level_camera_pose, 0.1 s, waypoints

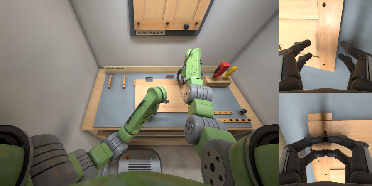R 335 655 551, 0 100 0, 0 0 -100, 9, tips 18 -12 130, 18 13 130, -18 6 130, -18 -6 130. L 79 639 319, 1 97 26, 0 26 -97, 69, tips 19 42 147, 18 -43 146, -18 -43 147, -18 42 146. Base. Head 0 56. Camera 705, 0 83 56, 100 0 0
R584664388500600500500500400009t500500500i500500500m500500500r500500500 L520660330501597526500526403069t500500500i500500500m500500500r500500500 B500500500 E500500

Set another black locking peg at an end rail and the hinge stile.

R585665388500600500500500400000t500508496i500488494m500489494r500511494 L520660330501597526500526403068 E499499
